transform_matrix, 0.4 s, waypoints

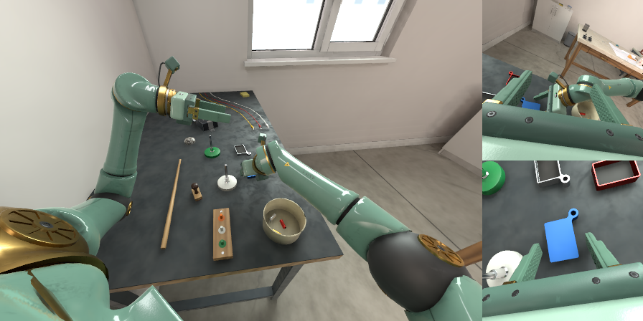R 602 256 19, 38 47 -80, 77 -64 -1, 71. L 526 314 265, 65 -71 -27, -69 -70 20, 95. Camera 217 47 449, 63 42 -65, 56 -83 0
right matrix: 0.517 0.767 0.380 0.602 0.608 -0.641 0.468 0.256 0.602 -0.011 -0.798 0.019; gripper: 0.071
left matrix: 0.329 -0.689 0.645 0.526 -0.062 -0.698 -0.714 0.314 0.942 0.195 -0.272 0.265; gripper: 0.095

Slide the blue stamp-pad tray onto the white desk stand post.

right matrix: 0.517 0.767 0.380 0.601 0.608 -0.641 0.468 0.256 0.602 -0.011 -0.798 0.019; gripper: 0.031
